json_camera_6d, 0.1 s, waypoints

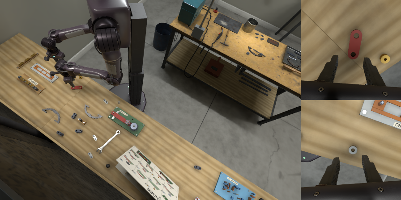R -730 -304 1228, -12 42 90, -98 -19 -4, 42. L -602 -137 1168, -11 41 90, -17 -90 39, 47. Base. Camera 1967, 11 -42 -90
{"right": {"position": [-0.730, -0.304, 1.228], "rotation": [-0.154, 0.887, -0.435, -0.981, -0.189, -0.037], "gripper": 0.042}, "left": {"position": [-0.602, -0.137, 1.168], "rotation": [-0.978, 0.115, -0.172, -0.175, -0.903, 0.393], "gripper": 0.047}, "base": [0.000, 0.000, 0.000]}

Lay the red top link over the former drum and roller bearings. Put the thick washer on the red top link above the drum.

{"right": {"position": [-0.740, -0.291, 1.282], "rotation": [-0.156, 0.888, -0.433, -0.981, -0.189, -0.035], "gripper": 0.042}, "left": {"position": [-0.614, -0.122, 1.219], "rotation": [-0.986, 0.071, -0.152, -0.128, -0.906, 0.403], "gripper": 0.047}, "base": [0.000, 0.000, -0.001]}
